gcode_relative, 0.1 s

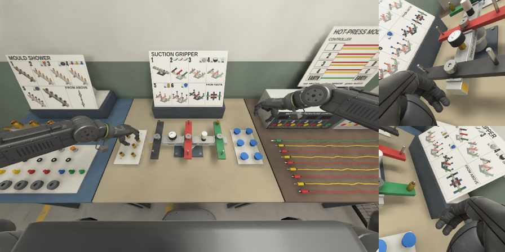R 508 -328 224, 0 1 -100, 77 64 0, 40, tips 13 13 105, 20 65 105, 5 66 105, -8 33 55, -18 32 50. L 432 265 142, 0 0 -100, -71 71 -1, 28, tips 13 -19 104, 20 -59 105, 6 -60 105, -9 -33 56, -18 -33 50. Base. Head 0 52. Camera 128 0 648, 61 0 -79, 0 -100 0

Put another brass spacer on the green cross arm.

T1 G91 G1 X0.0 Y0.0 Z0.0 A0.0 B0.0 C0.0 S40.2
T2 G91 G1 X-2.4 Y4.6 Z-16.0
